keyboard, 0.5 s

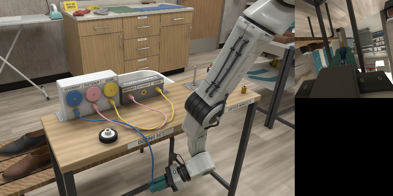R 27 775 700, -89 44 -11, 10 -5 -99, 14. Camera 1342, 0 47 88, 100 -1 0

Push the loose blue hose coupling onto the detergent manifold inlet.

> d61 r58 s10 i3 q5 l10 x14
